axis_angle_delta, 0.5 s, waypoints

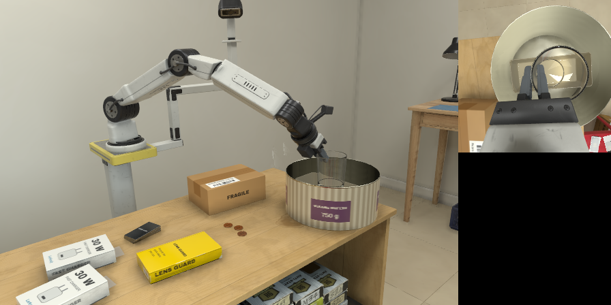R 672 356 1027, 4 66 -75, 100 1 6, 8. Camera 1292 -419 1339, -78 56 -28, 60 80 -5

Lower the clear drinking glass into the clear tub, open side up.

position: 0.0 0.0 -4.4; rotation: 0.03 -0.98 -0.18 0.1; gripper: 0.0
